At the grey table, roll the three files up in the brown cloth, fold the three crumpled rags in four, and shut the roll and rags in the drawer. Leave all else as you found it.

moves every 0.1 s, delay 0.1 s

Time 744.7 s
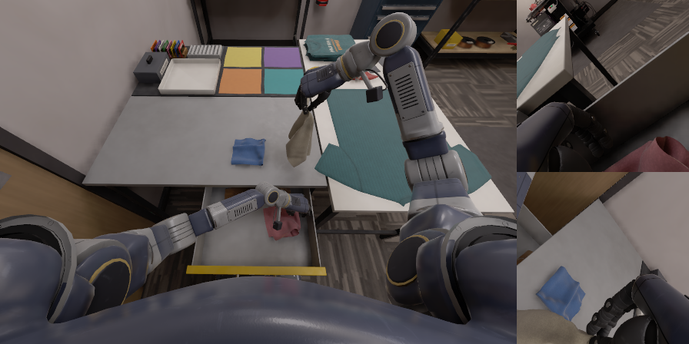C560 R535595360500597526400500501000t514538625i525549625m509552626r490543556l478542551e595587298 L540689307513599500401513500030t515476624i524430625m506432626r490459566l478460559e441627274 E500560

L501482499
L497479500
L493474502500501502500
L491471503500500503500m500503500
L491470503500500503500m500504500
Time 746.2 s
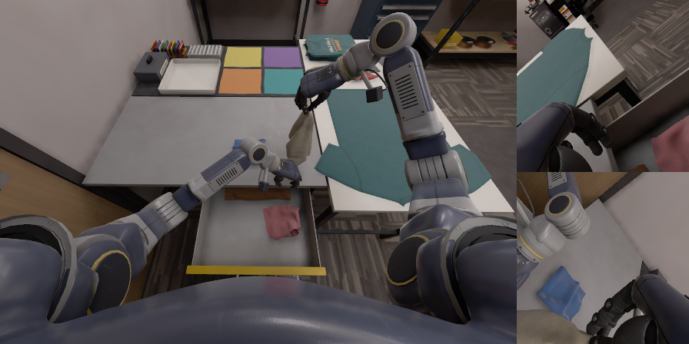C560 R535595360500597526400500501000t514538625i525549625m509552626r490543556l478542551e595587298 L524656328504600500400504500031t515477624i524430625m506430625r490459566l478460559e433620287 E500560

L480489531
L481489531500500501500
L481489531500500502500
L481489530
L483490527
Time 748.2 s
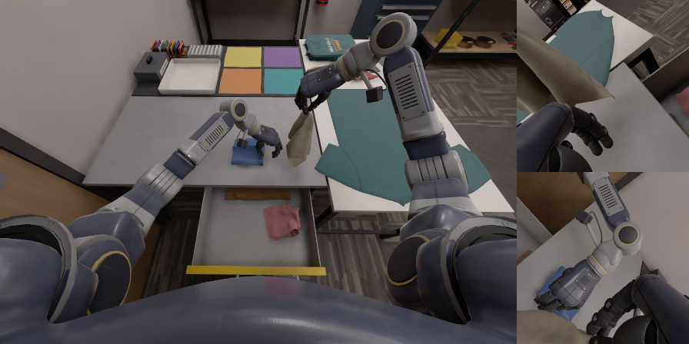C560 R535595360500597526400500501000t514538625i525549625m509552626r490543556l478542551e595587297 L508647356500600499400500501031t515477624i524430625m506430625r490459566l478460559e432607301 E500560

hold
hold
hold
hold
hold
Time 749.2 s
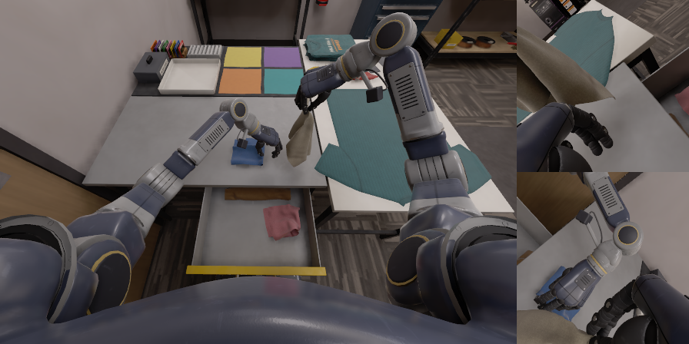C560 R535595360500597526400500501000t514538625i525549625m509552626r490543556l478542551e595587297 L508647356500600499400500501031t515477624i524430625m506430625r490459566l478460559e432607301 E500560

L495505511501502500500
L495507514500502500500
L494507515500502500500
L494507514500502500500
L494507515501502500500
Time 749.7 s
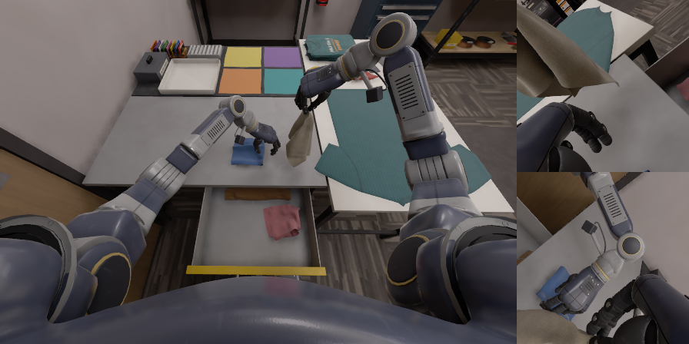C560 R535595360500597526400500501000t514538625i525549625m509552626r490543556l478542551e595587297 L505651362500600500400500504039t515480624i524426625m506426626r490459566l478460559e435604304 E500560

L494507514501503500500
L494506515
L494507514500502500500
L495508511
L496508507501501500500
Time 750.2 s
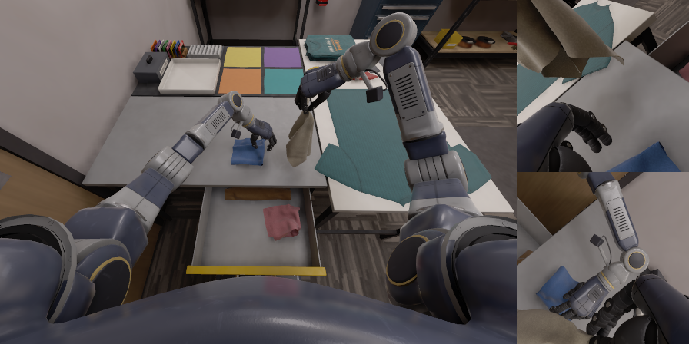C560 R535595360500597526400500501000t514538625i525549625m509552626r490543556l478542551e595587297 L502655371500600500400500508039t515480624i524426625m506426626r490459566l478460559e441598309 E500560

L496508504
L497509501
L498509500500500500500
L498509500
L498509501
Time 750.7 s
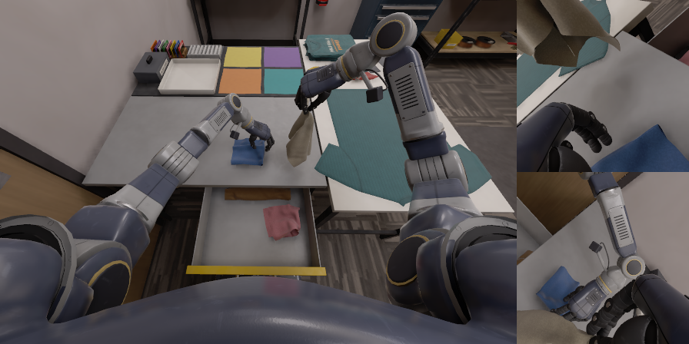C560 R535595360500597526400500501000t514538625i525549625m509552626r490543556l478542551e595587297 L501661374500600500400500509039t515480624i524426625m506426626r490459566l478460559e445596311 E500560

L498509500
L499506500
L499504499
hold
L499500498
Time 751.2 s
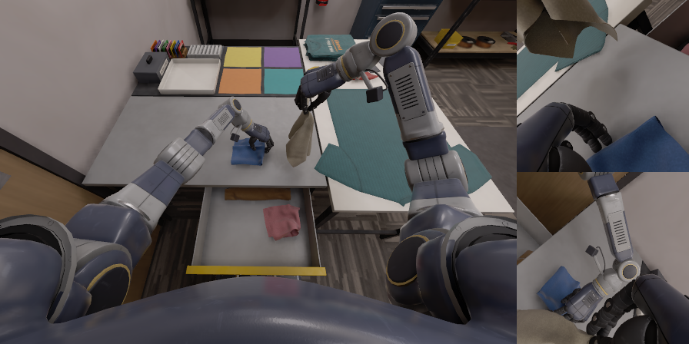C560 R535595360500597526400500501000t514538625i525549625m509552626r490543556l478542551e595587297 L500665375500600500400500509039t515480624i524426625m506426626r490459566l478460559e449594312 E500560

hold
hold
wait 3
L499498497
hold
hold
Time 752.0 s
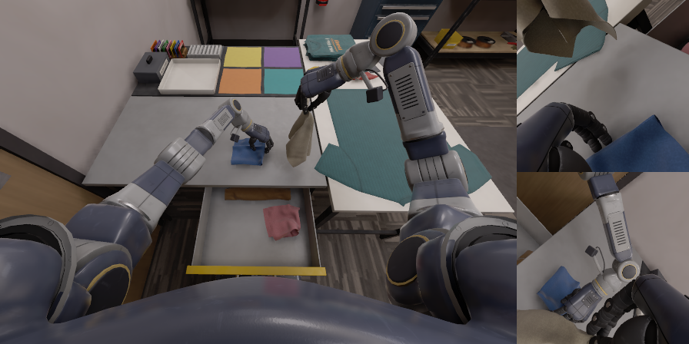C560 R535595360500597526400500501000t514538625i525549625m509552626r490543556l478542551e595587297 L500665375500600500400500509039t515480624i524426625m506426626r490459566l478460559e449595311 E500560

L498499498
hold
hold
L499500498
L499502498
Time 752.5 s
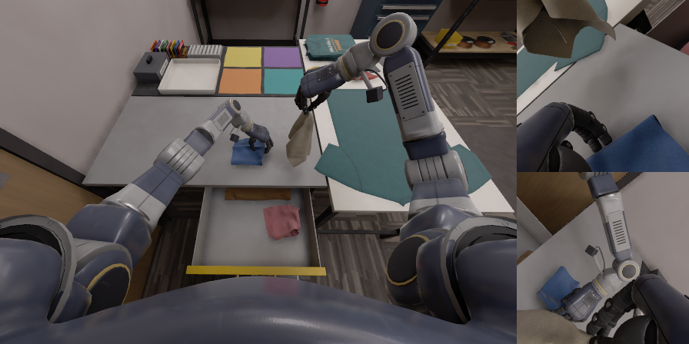C560 R535595360500597526400500501000t514538625i525549625m509552626r490543556l478542551e595587297 L500665375500600500400500509039t515480624i524426625m506426626r490459566l478460559e448595311 E500560

L500502498
L500502498
hold
L499502497
hold
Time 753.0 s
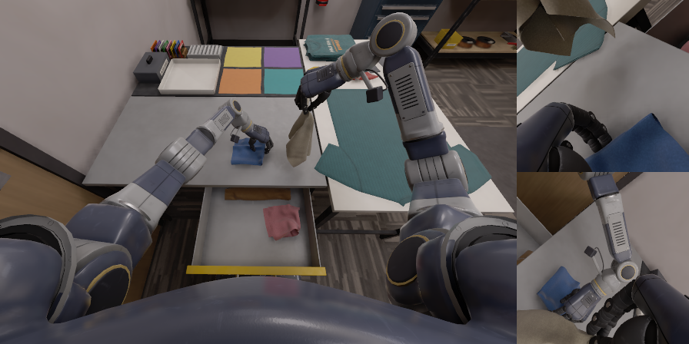C560 R535595360500597526400500501000t514538625i525549625m509552626r490543556l478542551e595587298 L500666375500600500400500509040t515481624i524426625m506426626r490459566l478460559e450594312 E500560

hold
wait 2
Lt500494500i500505500m500505500
L497503498
L496503498i500505500m500506500
L496503497t500495500i500505500m500506500
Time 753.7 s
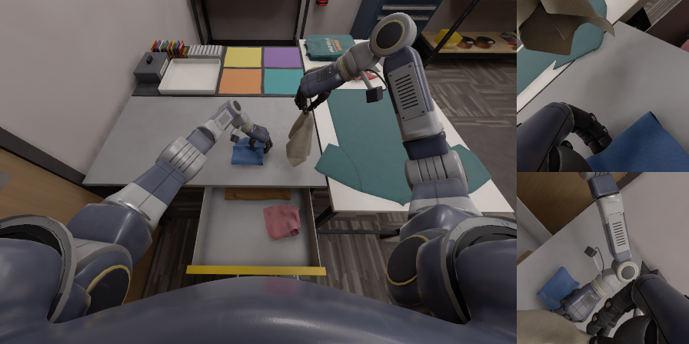C560 R535595360500597526400500501000t514538625i525549625m509552626r490543556l478542551e595587298 L500666376499600500400499509033t515478624i524431625m506430626r490459566l478460559e450594312 E500560

L496503497i500505500m500506500
L496502497t500496500i500506500m500506500
L496503497t500496500i500506500m500506500
L496503497t500496500i500506500m500506500
L496503497t500496500i500506499m500506499
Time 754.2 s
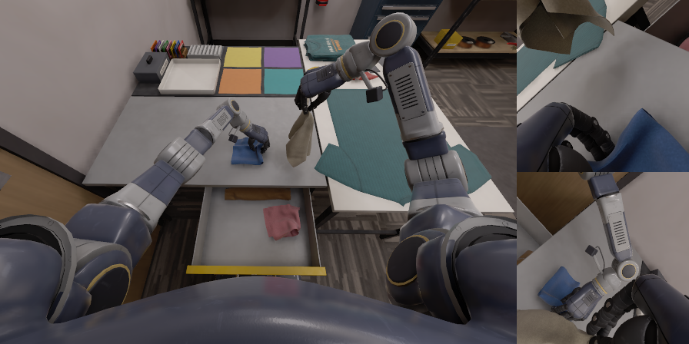C560 R535595360500597526400500501000t514538625i525549625m509552626r490543556l478542551e595587298 L498666376499600500400499509019t515473624i524439626m506440626r490459566l478460559e449594312 E500560

L496503497t500496500i500506499m500506499
L496503497t500496500i500506500m500506499
L495503497t500495500m500506500
L495504497t500495500i499506500m500506500
L495504497t500497500i499508499m500507499
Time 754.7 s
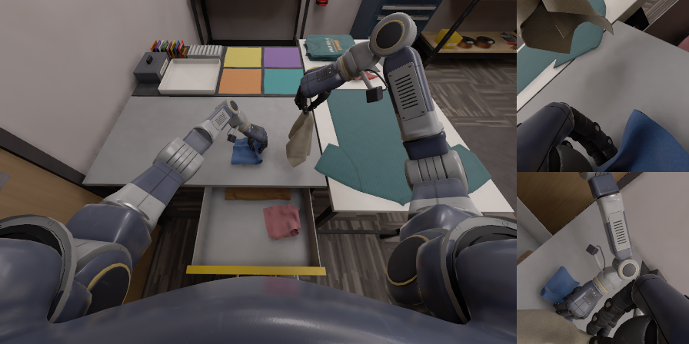C560 R535595360500597526400500501000t514538625i525549625m509552626r490543556l478542551e595587298 L497666376500600500400500509010t515470625i525445626m507445627r490459566l478460559e448594312 E500560

L495504497i499506499m500504498
Lt501486497i497508497m499509496r500500499l501500499
Lt503477493i496512495m498513493r500500497l501500497
Lt504471489i496514494m498516491
Lt504471489r500500497l500500497
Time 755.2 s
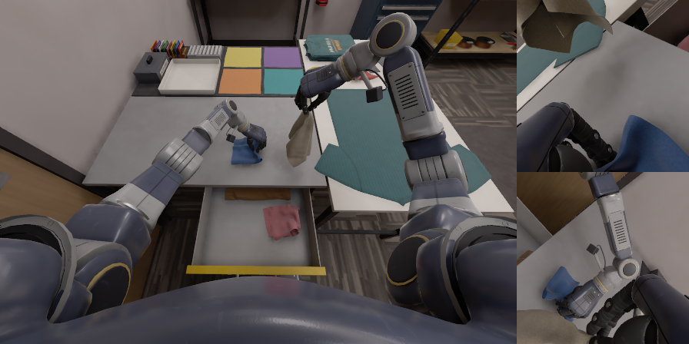C560 R535595360500597526400500501000t514538625i525549625m509552626r490543556l478542551e595587298 L497666376500600500400500509004t514469625i523451625m506449626r490459564l479460557e448595312 E500560

Lt504471489i496512495r500500497
L497504497t504471489l500499498
Lt504471489m499516492r500500497l501499498
Ll500499498
Lm499516491r500499497l500499498
